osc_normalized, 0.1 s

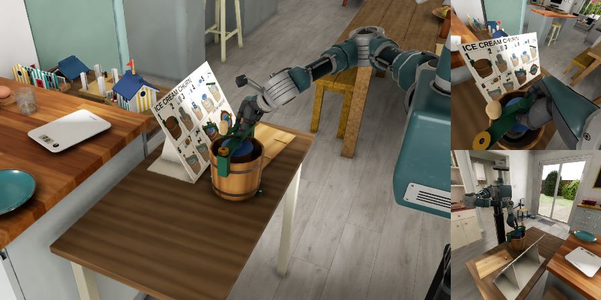R 549 -216 221, 35 21 -91, 49 -87 -1, 23, tips 15 21 124, 15 73 125, 6 44 71, -10 41 61, -21 39 56. Base. Camera 136 805 890, 34 -75 -56, -91 -42 2

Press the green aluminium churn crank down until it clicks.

[0.006, -0.002, 0.031, 0.000, 0.000, 0.000, 0.52, 0.000, 0.000, 0.000, 0.000, 0.000, 0.000, 0.000, -0.001, 0.012, 0.000, 0.000, 0.000, 0.000, 0.000, 0.000, 0.000, 0.000, 0.000]
